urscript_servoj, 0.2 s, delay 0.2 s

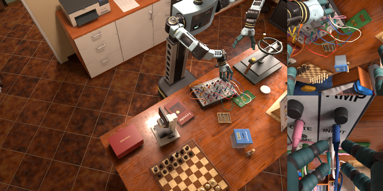R joints 82 -3 -127 88 37 -66 29, 478 52 860, 64 3 -77, -3 100 1, 16, tips 19 -16 131, 19 16 131, -19 16 131, -19 -15 131. L joints 136 57 -124 128 -78 57 113, 439 136 1145, 33 -30 -90, 68 74 0, 112, tips 19 66 131, 19 -66 131, -19 -66 131, -19 66 131. Torso joints 782. Base. Camera 1010 -980 2265, -47 23 -85, 53 85 -6
servoj([1.4323, -0.0587, -2.2209, 1.5422, 0.6426, -1.1433, 0.5082]) # right
rq_move(219) # right
set_thumb([0.019, -0.016, 0.131]) # right
set_index([0.019, 0.016, 0.131]) # right
set_middle([-0.019, 0.016, 0.131]) # right
set_ring([-0.019, -0.015, 0.131]) # right
servoj([2.3782, 1.0002, -2.1704, 2.2386, -1.3607, 0.9896, 1.9707]) # left
rq_move(0) # left
set_thumb([0.019, 0.066, 0.131]) # left
set_index([0.019, -0.066, 0.131]) # left
set_middle([-0.019, -0.066, 0.131]) # left
set_ring([-0.019, 0.066, 0.131]) # left
set_torso([0.782])
set_base([0.000, 0.000, 0.0000])

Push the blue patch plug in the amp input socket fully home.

servoj([1.4340, -0.0603, -2.2172, 1.5405, 0.6464, -1.1446, 0.5040]) # right
rq_move(238) # right
set_thumb([0.019, -0.012, 0.131]) # right
set_index([0.019, 0.011, 0.131]) # right
set_middle([-0.019, 0.011, 0.131]) # right
set_ring([-0.019, -0.010, 0.131]) # right
set_base([0.000, 0.000, -0.0001])
